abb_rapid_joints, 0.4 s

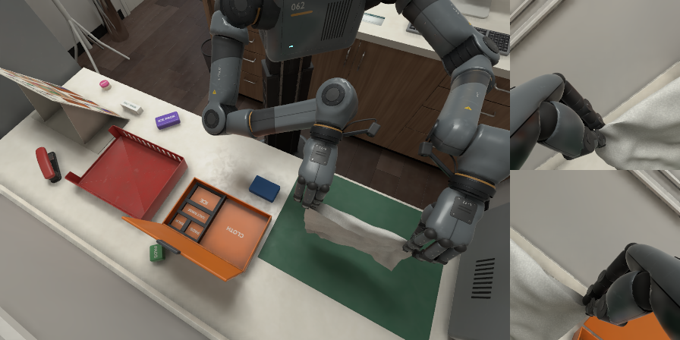R joints 37 29 -40 115 -12 -110 72, 591 -159 278, 32 -20 -93, 77 -52 38, 0, tips 14 42 124, 24 48 124, 6 52 125, -13 48 121. L joints 60 38 -47 86 60 -44 10, 730 3 280, 28 -26 -92, -67 64 -38, 0, tips 15 -39 124, 24 -51 125, 6 -51 125, -13 -48 121. Torso joints 797. Base. Camera 747 -298 800, -45 5 -89, 22 97 -5
T_ROB_R: MoveAbsJ [37.4,29.1,-39.9,115.3,-12.1,-110.4,72.2], vmax, fine, tool0;
T_ROB_R: g_MoveTo 0.0;
T_ROB_R: Set_thumb [14.5,41.6,123.6];
T_ROB_R: Set_index [23.6,48.2,124.2];
T_ROB_R: Set_middle [5.6,51.8,125.5];
T_ROB_R: Set_ring [-12.6,47.7,121.1];
T_ROB_L: MoveAbsJ [60.3,38.1,-46.6,86.4,60.1,-44.1,9.9], vmax, fine, tool0;
T_ROB_L: g_MoveTo 0.0;
T_ROB_L: Set_thumb [15.4,-39.2,123.6];
T_ROB_L: Set_index [23.8,-51.2,125.2];
T_ROB_L: Set_middle [5.6,-50.5,125.2];
T_ROB_L: Set_ring [-12.6,-47.8,121.1];
Set_torso [797.2];
Set_base [0.0,0.0,0.0];

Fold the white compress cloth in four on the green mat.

T_ROB_R: MoveAbsJ [36.2,29.5,-40.0,114.4,-12.4,-108.4,72.9], vmax, fine, tool0;
T_ROB_R: Set_thumb [22.1,78.8,102.9];
T_ROB_R: Set_index [21.9,26.2,112.5];
T_ROB_R: Set_middle [5.6,38.4,117.9];
T_ROB_R: Set_ring [-12.7,47.6,121.1];
T_ROB_L: MoveAbsJ [60.3,36.7,-47.2,84.1,60.1,-42.9,8.7], vmax, fine, tool0;
T_ROB_L: Set_thumb [22.2,-76.1,103.6];
T_ROB_L: Set_index [22.1,-27.4,113.3];
T_ROB_L: Set_middle [5.6,-37.7,118.3];
T_ROB_L: Set_ring [-13.1,-48.3,121.0];
